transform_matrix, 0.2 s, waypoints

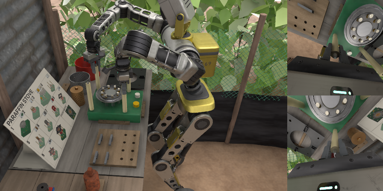R 464 -146 182, 0 0 -100, 76 65 0, 22. L 325 62 183, 0 0 -100, 4 -100 0, 22. Base. Camera 363 1114 947, -10 -79 -60, -99 13 0
right matrix: -0.646 0.763 0.000 0.464 0.763 0.646 -0.002 -0.146 -0.002 -0.001 -1.000 0.182; gripper: 0.022
left matrix: 0.999 0.036 0.001 0.325 0.036 -0.999 0.001 0.062 0.001 -0.001 -1.000 0.183; gripper: 0.022
base: 0.000 0.000 0.000

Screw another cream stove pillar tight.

right matrix: -0.246 0.969 -0.001 0.464 0.969 0.246 -0.002 -0.146 -0.002 -0.001 -1.000 0.182; gripper: 0.016
left matrix: 0.914 -0.405 0.001 0.325 -0.405 -0.914 0.001 0.062 0.001 -0.001 -1.000 0.183; gripper: 0.016
